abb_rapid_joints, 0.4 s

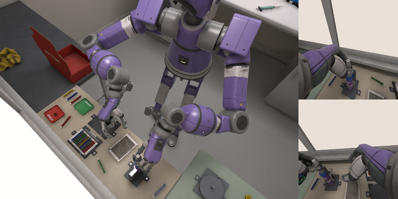R joints 70 49 -55 124 30 -73 107, 525 -102 1039, 29 56 -78, 89 -46 -1, 36, tips 15 11 124, 15 82 126, 6 43 74, -10 40 66. L joints 69 26 -51 108 18 -81 89, 576 25 1023, 27 -44 -86, -91 -40 -8, 18, tips 16 -33 123, 17 -66 125, 3 -65 124, -12 -59 122. Torso joints 477. Base. Camera 751 128 1737, -51 -22 -83, -45 89 4
T_ROB_R: MoveAbsJ [69.6,49.4,-55.5,124.5,29.5,-72.5,106.7], vmax, fine, tool0;
T_ROB_R: g_MoveTo 36.2;
T_ROB_R: Set_thumb [15.2,11.4,124.5];
T_ROB_R: Set_index [15.0,81.9,125.7];
T_ROB_R: Set_middle [6.4,43.4,73.9];
T_ROB_R: Set_ring [-9.9,40.1,66.1];
T_ROB_L: MoveAbsJ [68.6,25.6,-51.4,108.0,18.2,-81.5,89.2], vmax, fine, tool0;
T_ROB_L: g_MoveTo 17.5;
T_ROB_L: Set_thumb [16.2,-32.6,123.2];
T_ROB_L: Set_index [17.4,-65.6,125.2];
T_ROB_L: Set_middle [3.1,-64.7,124.2];
T_ROB_L: Set_ring [-12.3,-58.8,121.8];
Set_torso [477.5];
Set_base [0.0,0.0,0.0];

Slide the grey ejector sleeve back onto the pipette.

T_ROB_R: MoveAbsJ [69.8,49.3,-55.4,124.6,29.6,-72.8,106.7], vmax, fine, tool0;
T_ROB_R: g_MoveTo 36.5;
T_ROB_R: Set_thumb [15.3,11.5,124.5];
T_ROB_R: Set_middle [6.5,43.7,73.8];
T_ROB_R: Set_ring [-9.9,40.1,66.2];
T_ROB_L: MoveAbsJ [69.2,25.3,-50.8,108.0,19.1,-83.3,88.9], vmax, fine, tool0;
T_ROB_L: g_MoveTo 2.5;
T_ROB_L: Set_thumb [21.7,-76.5,96.8];
T_ROB_L: Set_index [20.3,-36.5,112.9];
T_ROB_L: Set_middle [4.5,-50.1,118.6];
